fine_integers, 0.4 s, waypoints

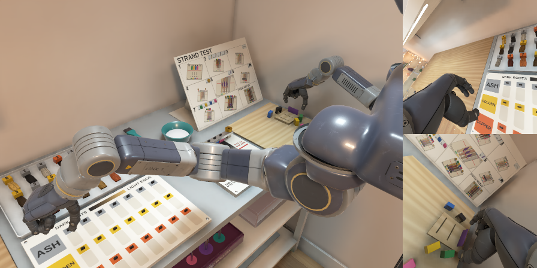R 510 -490 69, 0 -13 -99, 100 2 0, 44, tips 15 6 124, 15 87 125, 6 44 74, -10 41 66, -21 39 59. L 457 524 165, 0 0 -100, -71 -70 0, 36, tips 16 -21 124, 24 -72 126, 6 -72 125, -10 -40 66, -22 -39 60. Base. Camera -43 627 692, 58 -59 -56, -70 -72 3
51004,-48978,6924,21310,21766,-1456,4411,1492,631,12413,1472,8702,12542,625,4382,7400,-1001,4061,6602,-2104,3948,5939,45670,52413,16542,28957,-12053,-3,3581,1553,-2118,12395,2389,-7172,12561,608,-7226,12500,-1016,-4049,6584,-2159,-3891,5959,0,0,0

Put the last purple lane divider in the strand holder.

51153,-49972,6328,21261,21708,-1462,4398,1490,642,12415,1475,8721,12542,626,4383,7411,-1004,4062,6619,-2075,3945,5931,45671,52430,16545,28953,-12048,-1,3602,1555,-2128,12396,2391,-7166,12563,592,-7254,12492,-1024,-4074,6528,-2089,-3947,5961,-7,1,1
